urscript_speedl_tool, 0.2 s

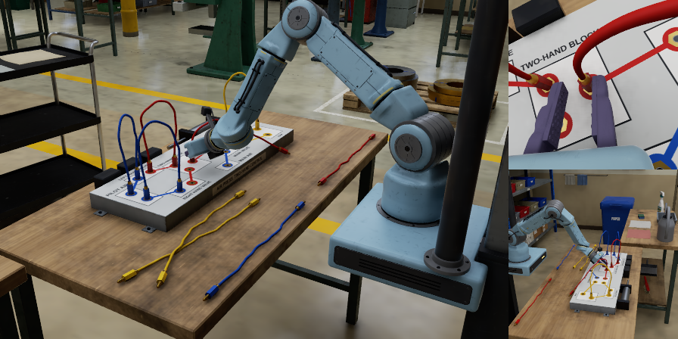R -161 602 1449, -59 54 59, 71 0 71, 26. Base. Camera 685, 0 42 91, 100 -1 0

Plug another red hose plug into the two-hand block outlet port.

speedl(in_tool([0.069, 0.018, -0.140, 0.29, -0.24, -0.22]), a=5)
rq_move(162)
set_base([0.000, 0.000, 0.00])
